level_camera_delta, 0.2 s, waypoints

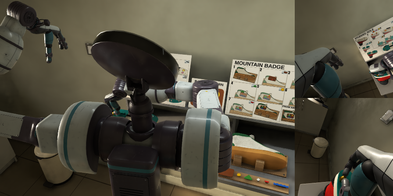R -297 1002 1367, 0 100 1, -55 -1 83, 0, tips 22 44 134, 28 72 137, 9 55 89. L -478 535 1241, 0 100 0, -24 0 -97, 119, tips 21 14 152, 30 -130 154, 6 -130 154. Base. Camera 1216, -6 56 83, 99 10 0

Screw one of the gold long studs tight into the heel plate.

R500500499t503499499i499500499m500500500 L500500500 B500500500
